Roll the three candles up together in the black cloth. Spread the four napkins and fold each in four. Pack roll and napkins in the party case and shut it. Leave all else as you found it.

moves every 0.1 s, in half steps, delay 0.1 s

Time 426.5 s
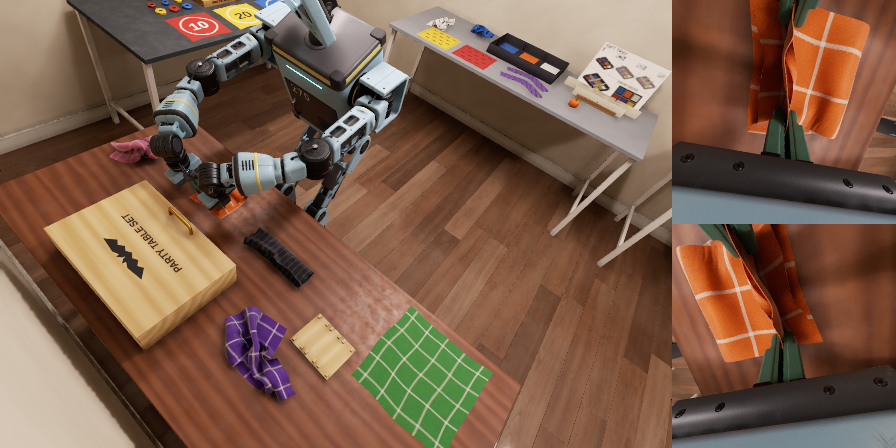C550 R430746477535593509438530427002e421679547 L451746464504593536562469573002e522679462

R504498501 L508498503e511492491
R506500502 L509498504e511492491
R508498503 L512498503e514494490
R508498503 L512498503
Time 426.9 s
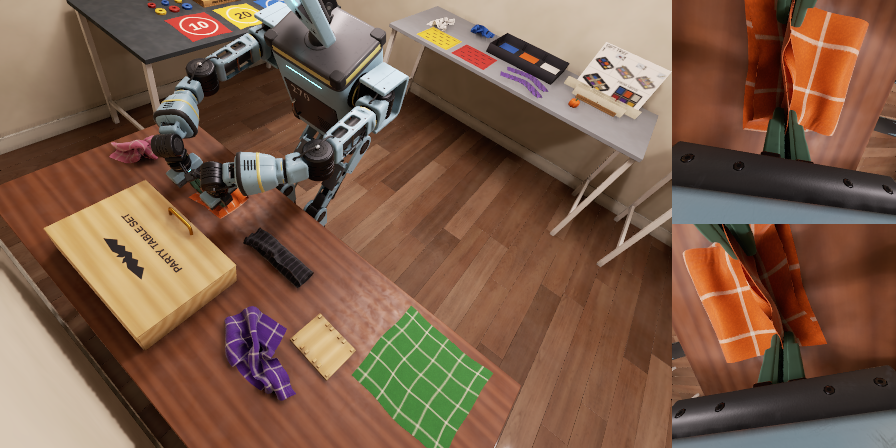C550 R432745477536593509439531427002e421679548 L453745465504593536562469573002e525677460

R508498503 L512498503
R506498502 L509498504
R503498502 L508498503
R503498502503500499500 L508498503500500500500
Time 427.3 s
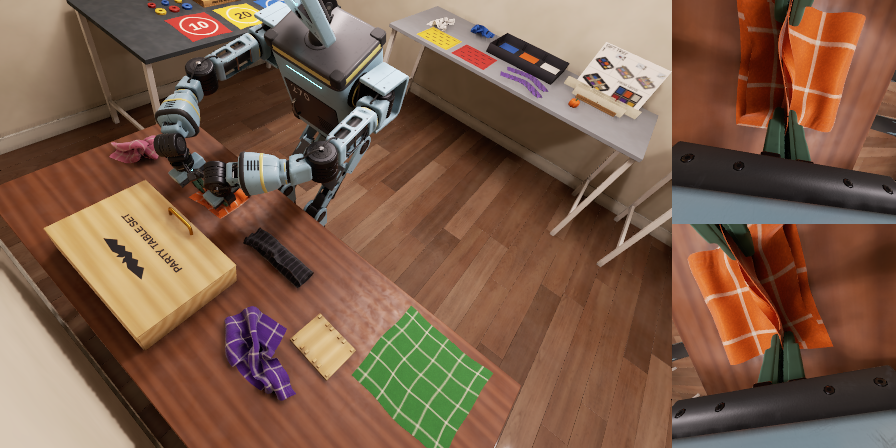C550 R433745478536593509439531427002e421679548 L454745466504593536562469573002e527677459

hold
hold
hold
L503500499500500500500
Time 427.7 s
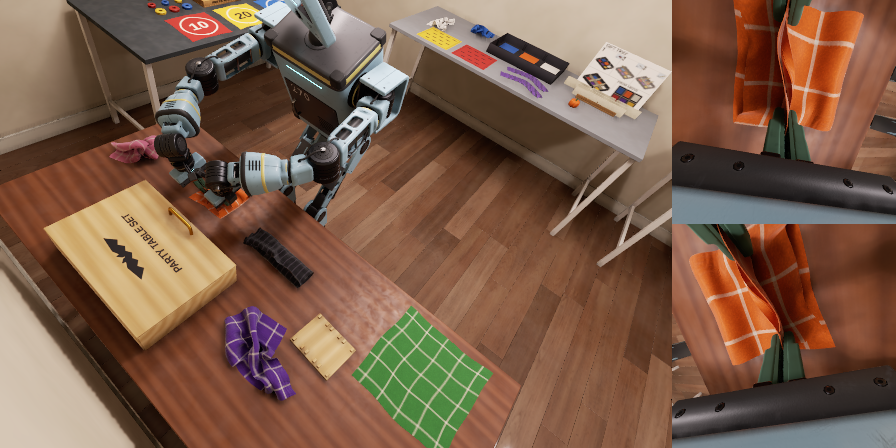C550 R434745478536593510439532428002e421679548 L455745466503593536561469573002e528677458

hold
hold
R498500499500500500522 L499500497501500498521
R495502497 L498502496
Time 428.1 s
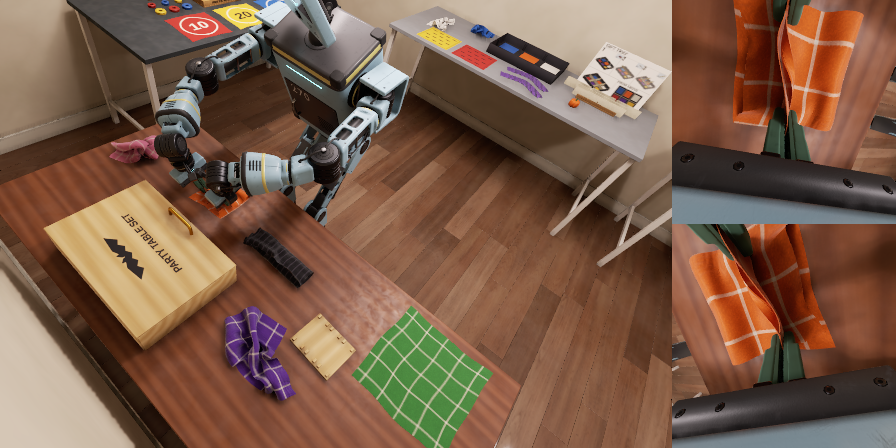C550 R434745478536593510439532427002e421679548 L455745466503593536561470573002e528677458

R492502494499500502500 L495502494
R492500490 L491500492
R492498487496500502500 L489498488499500502500
R489496488 L487496487496502502500
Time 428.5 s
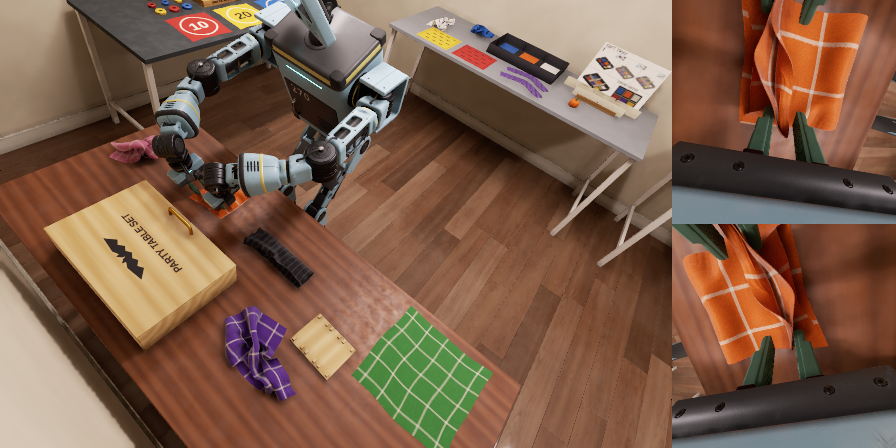C550 R432745476535593509439530427024e423679546 L454745464503593537561469573023e526677459

R486494488498500503500 L487494484496500502500
R487492487495500504500 L487492484495500504500
R489490488494500505500 L490490483495500504500
R490488490494500505500 L490488486495500504500
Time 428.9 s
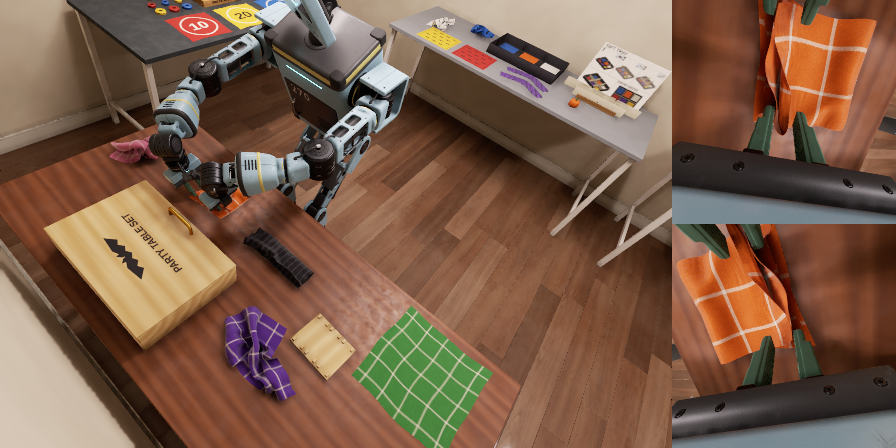C550 R429743474533594506438527426024e424678545 L451744461502594534562473573023e524677460

R492488494495500504500e491484503 L491486489494500505500
R493486496495500504500 L495486489494500505500
R494482498494500505500 L498484492494500505500
R496482499494500505500 L499482494494500505500
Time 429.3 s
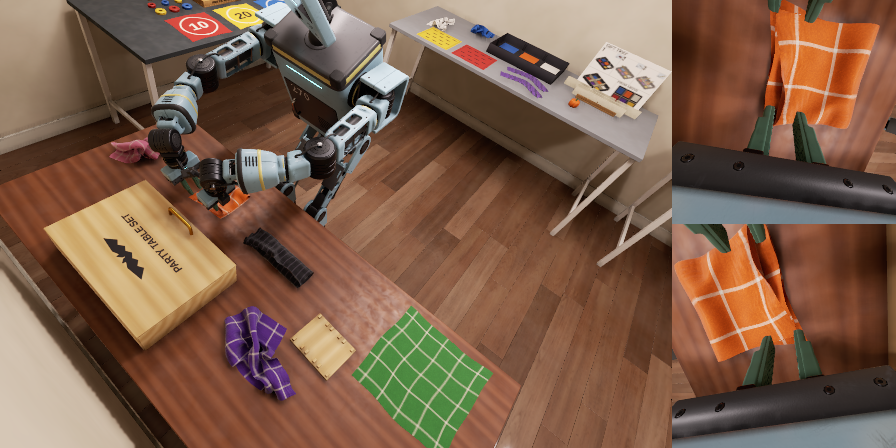C550 R427740472529596502437521425024e421675547 L450740458498596529563479575023e525674459

R496480502494500505500 L501478496494500505500
R498480503494500505500 L501480496494500505500
R497480501494500505500 L501480496494500505500
R497480501494500505500 L501480496494500505500
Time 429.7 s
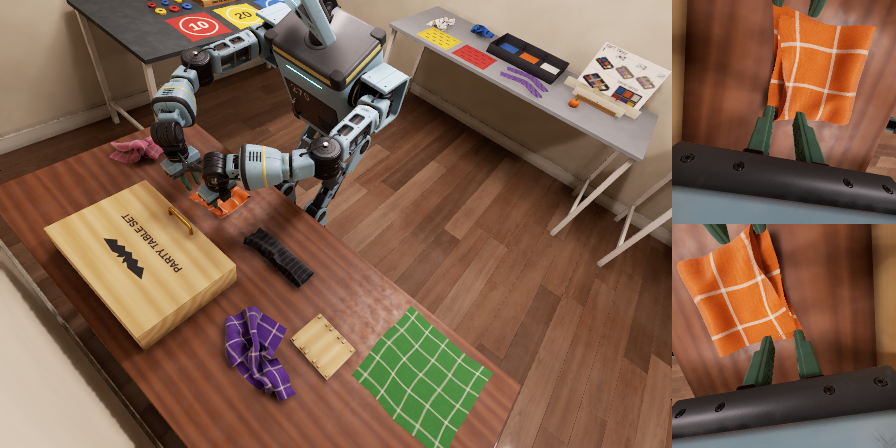C550 R427736473525597498436515425024e417673550 L450736457494597525564484575023e528672457

R498482503494500505500 L501482496494500505500
R498486503495500504500 L501486496495500504500e510484492
R499492502496500502500 L499490497496500502500
R500494500
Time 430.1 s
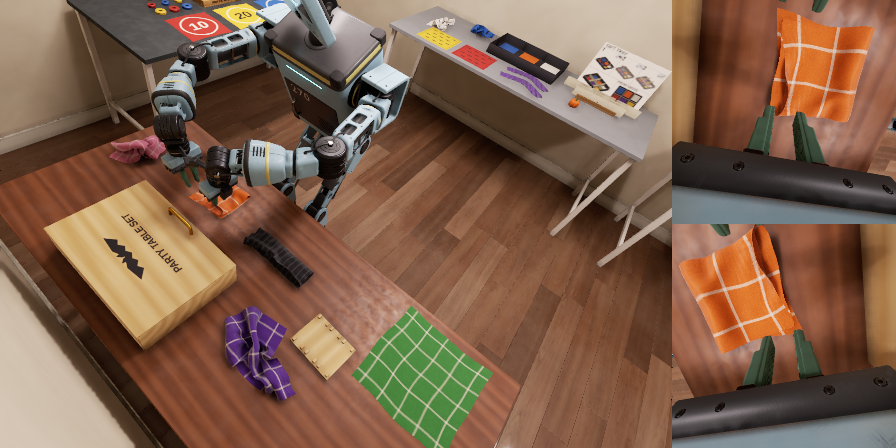C550 R426732473521597493436509424024e413670554 L450732456491597520564490576023e531668455

L501498498
hold
R500500500 L500500500
hold
R500500500500500500520 L500498500499500502520
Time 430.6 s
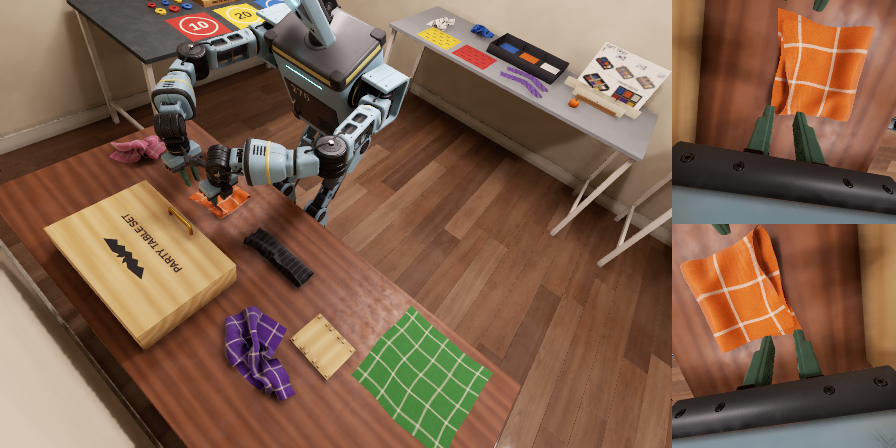C550 R426732473521597493436509424024e413670554 L450732456490597520564491576023e531668455

R501494503499500502500 L502494501
R500488507498500503500 L506488502497500501500
R501478513498500506500 L509478504493500500500
R503470517499500509500 L512470503490500500500
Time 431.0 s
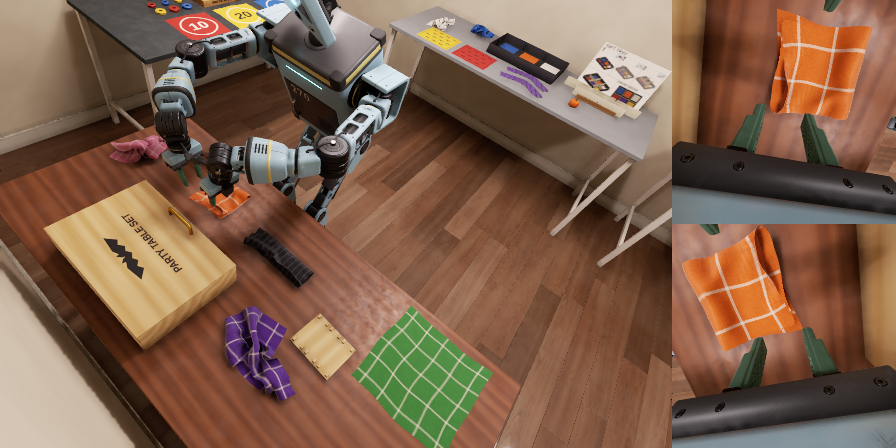C550 R426729474519598492435506424044e411668556 L451729456490598517564493576043e533666454

R504460522499500512500e483462522 L515460506487500501500
R504452527497500515500e479454527 L520454506486500500500
R505450528497500515500 L522448507486500500500
R505452528498500513500 L522450507486500500500
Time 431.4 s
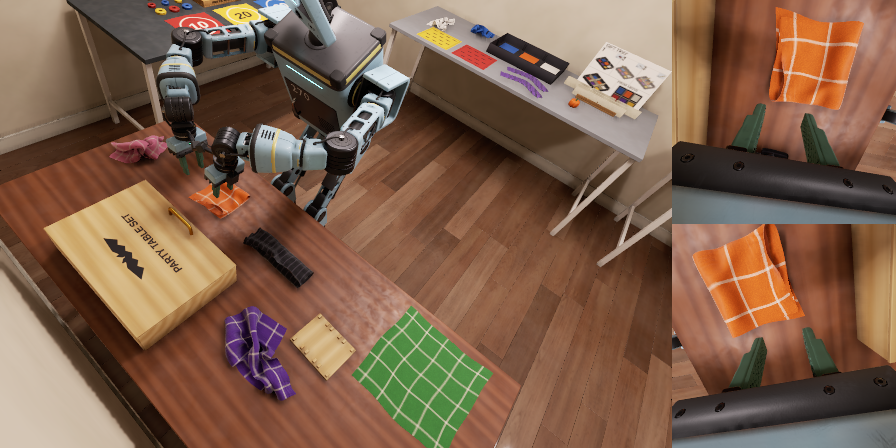C550 R427720480508599490435498424044e407660561 L455720458489599507564502577043e538659451

R503456524499500512500 L517456507487500501500
R504464519498500511500 L514464505490500500500
R501476513498500506500 L511474502493500500500e508478498
R502484508499500504500 L506484502496500499500e504480501
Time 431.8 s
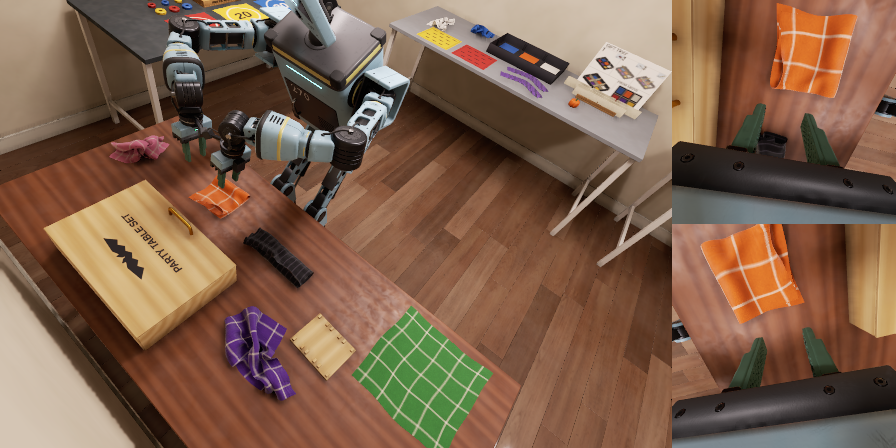C550 R428712484501599488435491424044e405654565 L458712459488599499564508576043e541653450

hold
R500496500 L500496500
hold
L500500500
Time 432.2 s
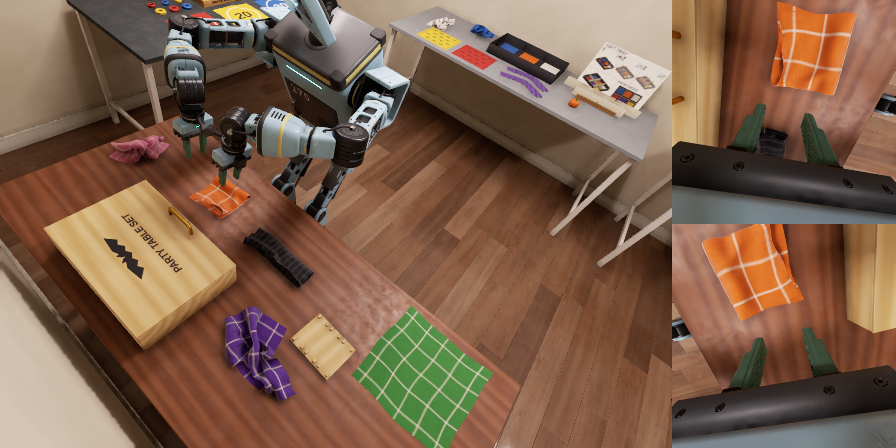C550 R428711485500599488435491424044e405653565 L458711459489599498564509576043e541652451

hold
B500498500
B500495500
B499491500
B499487500
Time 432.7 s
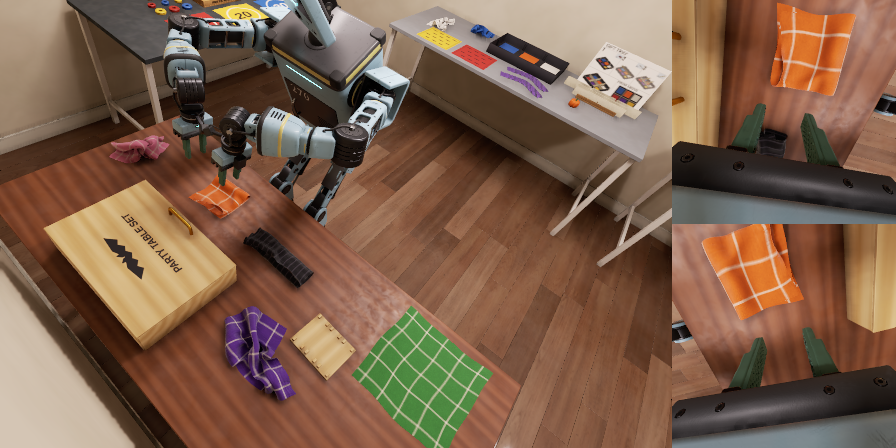C550 R427711485499599488436491424044e404653565 L458711459489599498564509576043e541652451

B499484500
B499480500
B499477500
B498474500
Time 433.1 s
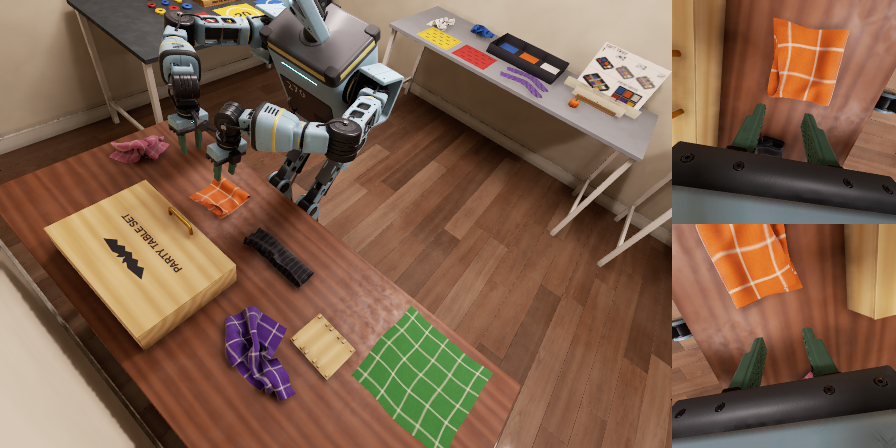C550 R422711490499599488436491424044e399653570 L453711464489599498564509576043e536652456

B498472500
B498470500
B498467499
B498465499
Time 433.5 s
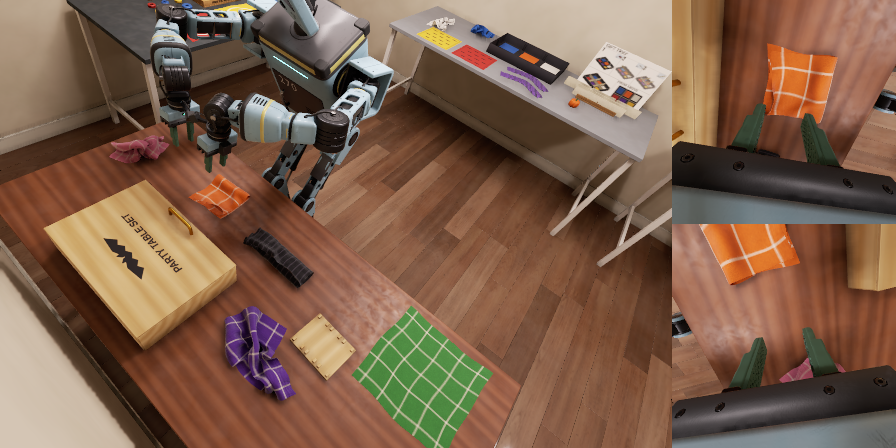C550 R414711498500599488435491424044e390653579 L444711472489599498564509576043e527652464

B498464500
B498463500
B498462500
B497461500
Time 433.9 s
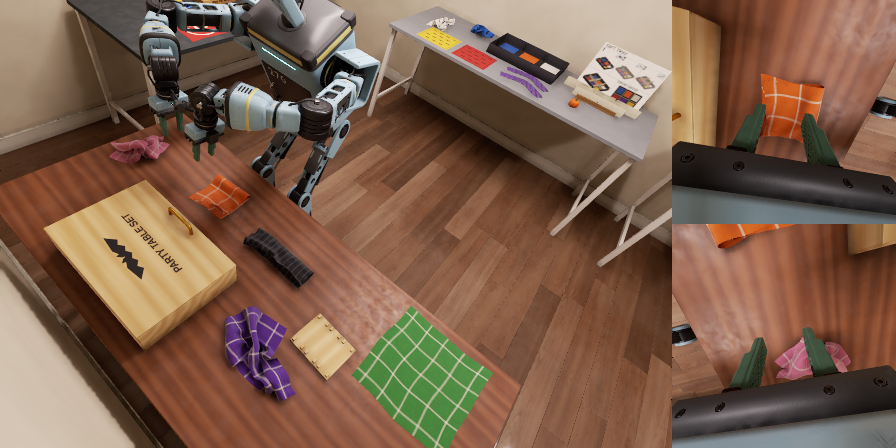C550 R401711511500599488435491424044e376653593 L431711485489599498564509576043e512652478

B497461500
B498461500
B498462500
B498463500
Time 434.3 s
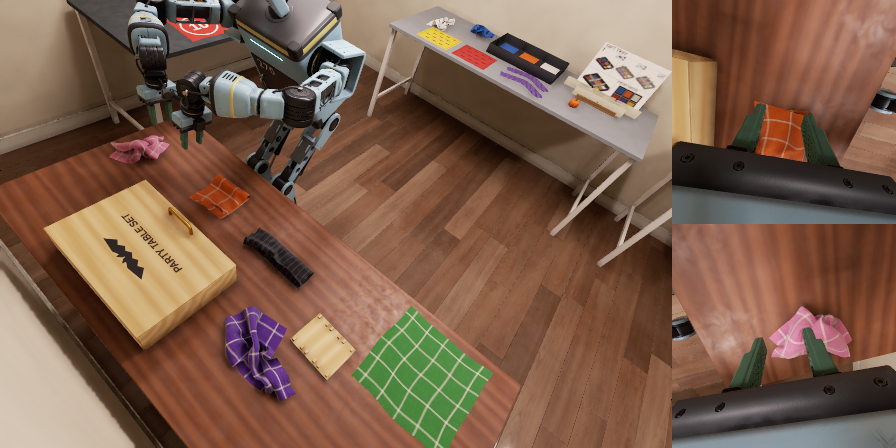C550 R390711521500599488435491424044e367653601 L420711495489599498564509576043e503652487

B498465499
B498466499
B498468500
B498470500
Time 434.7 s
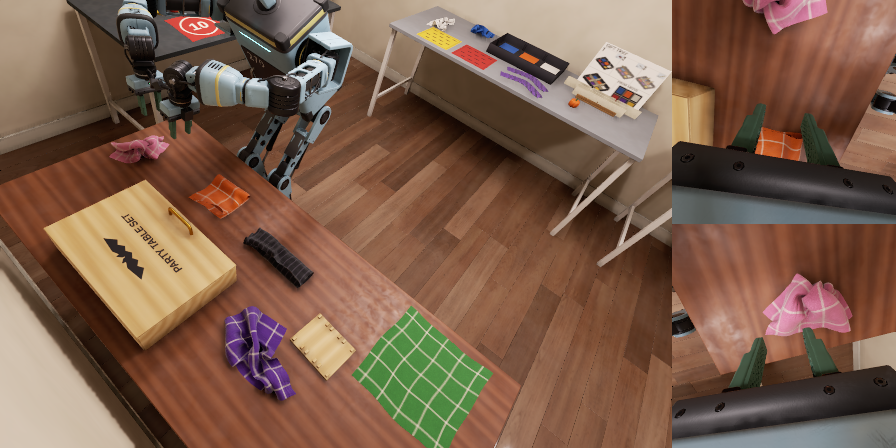C550 R377711533500599488435491424044e353653615 L408711507489599498564509576043e489652500

B498473500
B498476500
B499480500
B499483500
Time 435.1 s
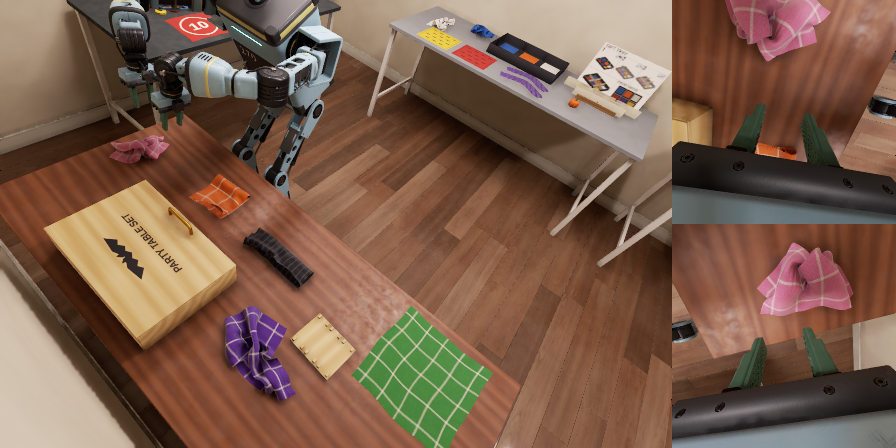C550 R370711541500599488435491424044e347653621 L400711515489599498564509576043e483652506

B499486500
B499489500
B500493500
B500496500
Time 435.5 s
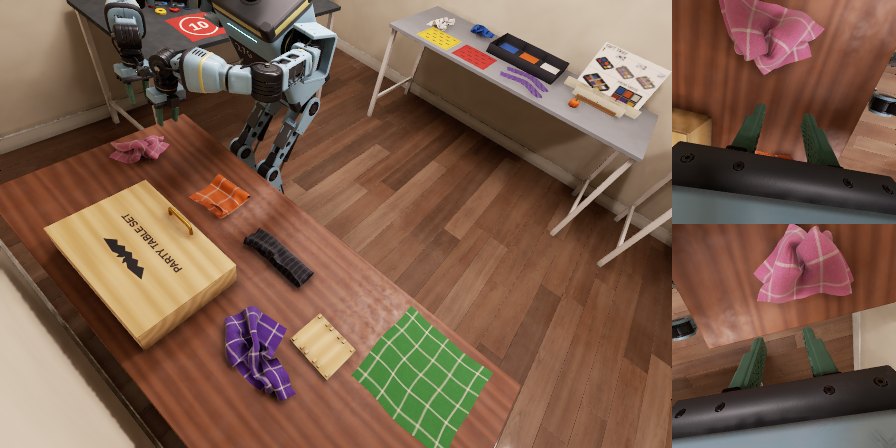C550 R365711545500599488435491424044e342653625 L396711519489599498564509576043e479652511

hold
hold
R500500507 L498502503500504500500
R498502513 L494506505498508499500
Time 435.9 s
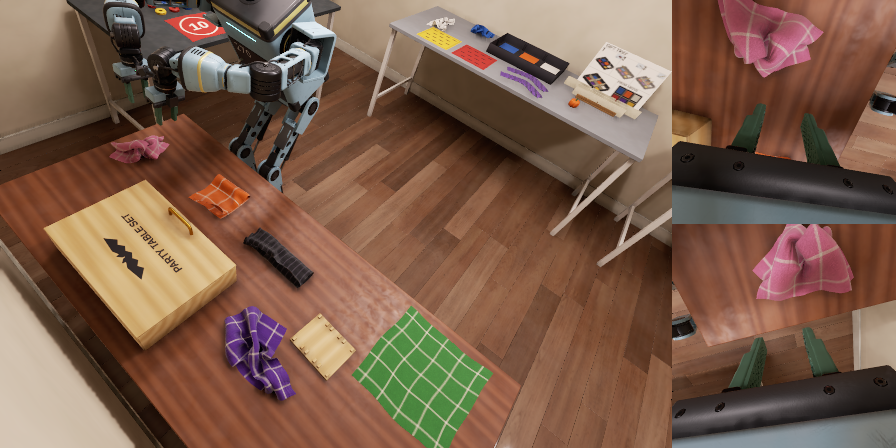C550 R365711546500599488435491424044e342653626 L395711520489599498564509576043e478652511

R498506525498502499500 L490510510498514499500
R497508537498504499500 L487514515499520497500
R496508545497504501500 L483520518498524496500
R495508550496504499500 L479522520497528498500
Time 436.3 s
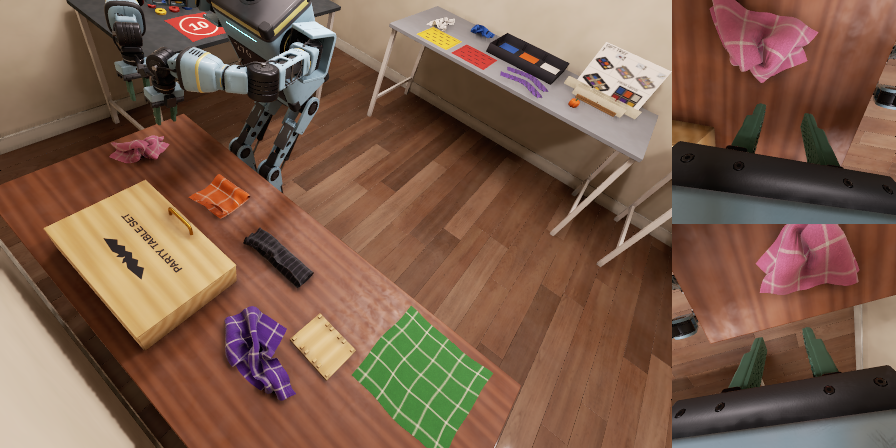C550 R364712551500599488434490425044e339654631 L393713522490599499572508569043e475653512

R495510554497504498500 L478524521497530498500
R493510556498504499500 L478522521498530496500
R495510554497504501500 L480524523498532496500
R497512551496504499500 L478524521497532498500
